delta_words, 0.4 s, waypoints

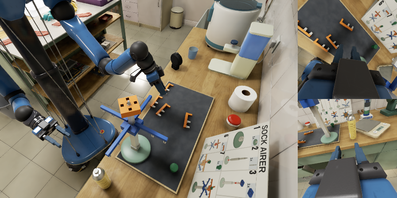R -386 679 335, 85 26 -47, -48 0 -88, 45. L 63 573 540, 47 87 -16, 3 -19 -98, 28. Base. Camera 1832, 0 76 65, 100 0 0

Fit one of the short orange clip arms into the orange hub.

R right 0 L right 12 down 105 away 45 tipaway 3 ccw 27 tipleft 9 B500500500
